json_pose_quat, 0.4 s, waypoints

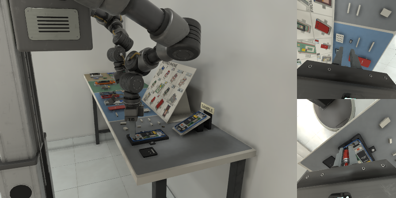R 275 26 41, 0 0 -100, 32 95 0, 15. L 338 348 133, 35 5 -94, -94 1 -35, 22. Base. Camera 106 -773 430, 27 92 -29, 96 -28 0
{"right": {"position": [0.275, 0.026, 0.041], "rotation": [0.000, 0.160, 0.987, -0.002], "gripper": 0.015}, "left": {"position": [0.338, 0.348, 0.133], "rotation": [0.143, -0.695, 0.696, -0.105], "gripper": 0.022}, "base": [0.000, 0.000, 0.000]}

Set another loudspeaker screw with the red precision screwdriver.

{"right": {"rotation": [0.004, 0.195, 0.981, 0.000], "gripper": 0.000}}
